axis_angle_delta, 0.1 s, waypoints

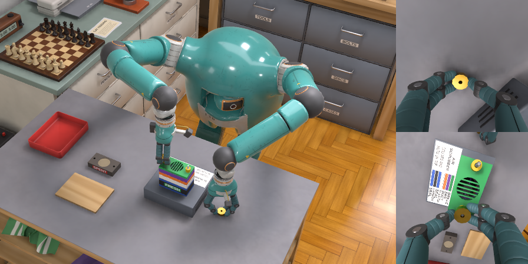R 546 -72 165, 0 0 -100, 98 18 0, 17, tips 0 -18 146, 12 16 146, -12 15 146. L 576 127 18, 0 1 -100, 44 -90 -1, 17, tips 0 17 145, 12 -18 147, -12 -17 146. Base. Camera 1637 357 1366, -70 -21 -68, -32 95 3

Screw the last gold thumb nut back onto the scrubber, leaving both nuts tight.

right position: 0.1 0.1 0.1; rotation: 0.00 0.00 -1.00 40.0; gripper: 0.3; thumb: 0.0 1.7 -0.7; index: 0.0 -1.1 -0.4; middle: 0.0 -1.1 -0.4
left position: 0.0 0.0 0.1; rotation: -0.10 0.50 -0.86 0.2; gripper: 0.3; thumb: 0.0 -1.4 -0.6; index: 0.0 1.3 -0.5; middle: 0.0 1.0 -0.3
base: 0.0 0.0 0.0
